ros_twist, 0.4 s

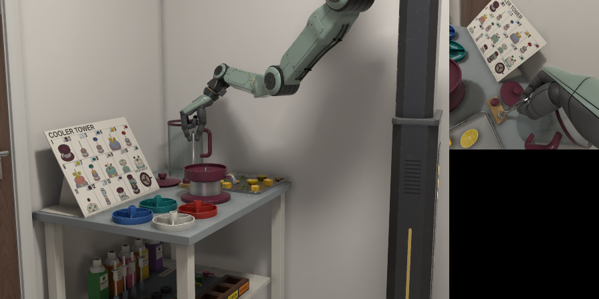R 713 -317 184, 0 0 -100, 92 38 0, 0, tips 19 43 149, 21 70 150, 8 53 80, -13 49 72. Camera -238 1842 548, 35 -92 -17, -93 -36 -1

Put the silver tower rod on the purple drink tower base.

twist: {linear: {x: 0.000, y: 0.001, z: 0.094}, angular: {x: 0.00, y: 0.00, z: 0.00}}
gripper: {position: 0.000}
thumb: {thumb_x: 0.000, thumb_y: 0.000, thumb_z: 0.000}
index: {index_x: 0.000, index_y: 0.000, index_z: 0.000}
middle: {middle_x: 0.000, middle_y: 0.001, middle_z: -0.003}
ring: {ring_x: 0.000, ring_y: 0.002, ring_z: -0.006}
